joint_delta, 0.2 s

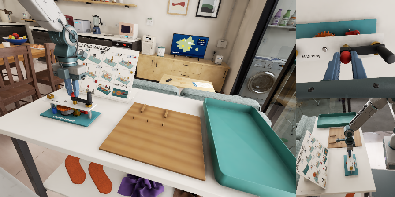R joints -37 25 -19 116 12 41 -2, 475 162 120, 0 0 -100, 22 -98 0, 19. Torso joints 525. Camera 100 -329 406, 82 33 -46, 42 -90 10

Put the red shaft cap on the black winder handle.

R500500500500500500500515
